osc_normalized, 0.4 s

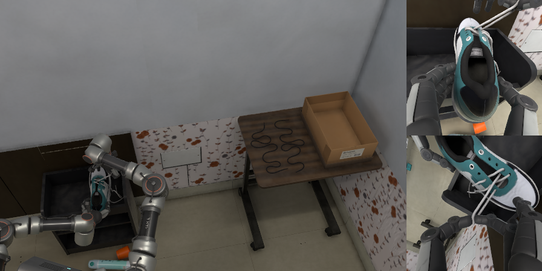R 681 -290 561, -5 -1 -100, 90 43 -5, 1, tips 0 -12 129, 23 78 145, 0 7 131, -23 78 145. L 603 -184 470, 84 -34 -42, -38 -93 -1, 74, tips 0 48 145, 23 -40 147, 0 -43 147, -23 -48 147. Base. Camera -541 -318 2212, 60 -22 -77, -36 -93 -2

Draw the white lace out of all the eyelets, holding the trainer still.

[-0.045, -0.099, 0.106, -0.017, -0.021, -0.097, 1.00, 0.000, 0.000, 0.000, 0.000, 0.000, 0.000, 0.000, 0.000, 0.000, 0.000, 0.000, 0.000, 0.000, 0.000, 0.000, 0.000, 0.000, 0.000, 0.07, 0.000, 0.000, 0.000, 0.000, 0.000, 0.000, 0.000, 0.000, 0.000, 0.000, 0.000, 0.000, 0.000, 0.000, 0.000]
